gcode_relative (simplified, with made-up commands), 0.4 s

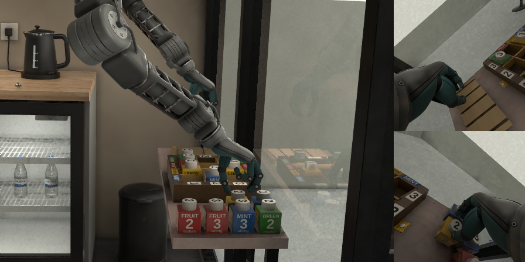R 391 -287 87, 9 0 -100, 100 -3 9, 42, tips 15 18 124, 24 75 126, 6 76 126, -10 40 66. L 355 290 165, 0 0 -100, -98 18 0, 20, tips 15 -29 124, 24 -64 125, 6 -64 125, -10 -40 66. Base. Camera 116 -1829 582, 10 97 -22, 99 -10 4

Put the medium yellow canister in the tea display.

T1 G91 G1 X0.1 Y0.2 Z-12.7 A0.0 B0.0 C0.5 S15.8
T1 M100 (thumb) 0.0 8.4 0.0
T1 M100 (index) 0.0 -9.5 0.1
T1 M100 (middle) 0.0 -9.0 0.1
T2 G91 G1 X0.0 Y0.0 Z0.0 A0.0 B0.0 C0.0 S20.5
